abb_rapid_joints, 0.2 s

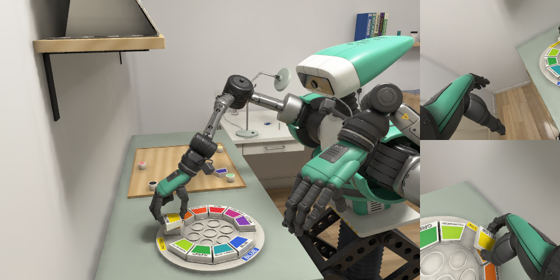R joints 125 14 -117 89 77 -54 73, 594 45 70, 0 0 -100, 98 18 0, 40, tips 15 18 124, 23 73 125, 7 74 125, -10 42 56, -22 41 51. L joints 123 106 -65 135 92 -100 43, 337 388 254, 0 0 -100, -96 -29 0, 96, tips 15 12 123, 21 -106 124, 4 -106 125, -13 -107 122, -28 -104 102. Torso joints 185. Base. Camera 587 876 570, -12 -94 -32, -99 14 -2
T_ROB_R: MoveAbsJ [124.8,13.9,-116.8,89.0,76.6,-54.1,73.3], vmax, fine, tool0;
T_ROB_R: g_MoveTo 40.1;
T_ROB_R: Set_thumb [15.1,18.4,124.2];
T_ROB_R: Set_index [23.4,73.4,125.1];
T_ROB_R: Set_middle [6.7,73.6,125.2];
T_ROB_R: Set_ring [-10.1,42.3,56.1];
T_ROB_R: Set_little [-21.6,41.4,50.8];
T_ROB_L: MoveAbsJ [123.0,106.1,-65.1,134.9,91.9,-100.0,42.6], vmax, fine, tool0;
T_ROB_L: g_MoveTo 96.0;
T_ROB_L: Set_thumb [15.1,12.0,123.1];
T_ROB_L: Set_index [21.1,-105.7,124.2];
T_ROB_L: Set_middle [4.0,-106.2,125.3];
T_ROB_L: Set_ring [-12.5,-106.9,121.5];
T_ROB_L: Set_little [-28.1,-104.4,102.2];
Set_torso [185.2];
Set_base [0.0,0.0,0.0];

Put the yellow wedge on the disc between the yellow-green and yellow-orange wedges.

T_ROB_R: MoveAbsJ [124.8,14.5,-116.9,89.4,76.5,-53.9,73.2], vmax, fine, tool0;
T_ROB_R: g_MoveTo 25.5;
T_ROB_R: Set_thumb [17.1,46.6,116.5];
T_ROB_R: Set_index [21.8,57.7,121.5];
T_ROB_R: Set_middle [6.0,59.1,120.0];
T_ROB_R: Set_ring [-10.5,41.8,56.7];
T_ROB_R: Set_little [-21.2,41.4,50.8];
T_ROB_L: MoveAbsJ [123.0,105.5,-64.8,135.1,92.0,-100.4,43.3], vmax, fine, tool0;
Set_base [-0.1,20.1,0.0];
